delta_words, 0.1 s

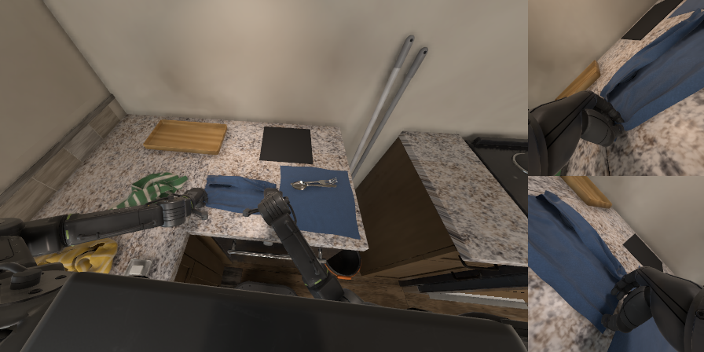R 18 604 299, 0 100 1, 3 -1 100, 33, tips 12 16 104, 18 62 105, 3 62 105, -11 63 102, -23 64 92. L -232 617 312, 1 100 8, -5 8 -100, 0, tips 13 -38 101, 18 -48 105, 3 -46 104, -10 -42 102, -23 -44 92. Base. Head 6 54. Camera 1542, 0 81 58, 100 0 0

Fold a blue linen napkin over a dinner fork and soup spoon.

R left 1 down 3 away 1 open 1t500500500i500500500m500500500r500500500l500500500 L down 5 tipaway 0t504475484i498519491m500507496r500500500l500500500 B500500500
